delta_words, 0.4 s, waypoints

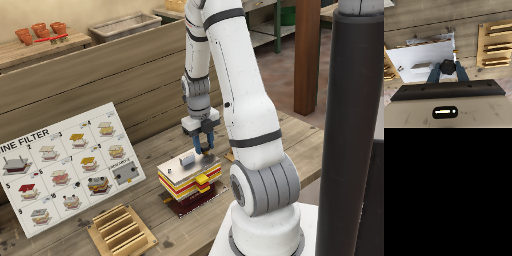R -45 619 898, 0 100 0, 86 0 52, 37. Base. Camera 771, -7 52 85, 99 14 0

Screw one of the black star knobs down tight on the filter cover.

R away 2 cw 53 tipright 1 close 8
